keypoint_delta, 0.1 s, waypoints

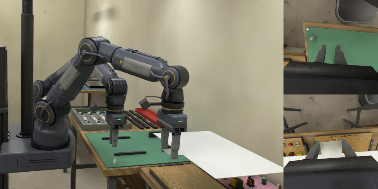R 100 317 955, 0 100 0, -35 0 94, 59. L -91 397 1272, -1 100 1, -34 -1 94, 26. Base. Camera 465, 1 15 99, 100 -6 0

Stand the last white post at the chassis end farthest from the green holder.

R500499501496500509503500490 L513511441502501498502501498 B500499500
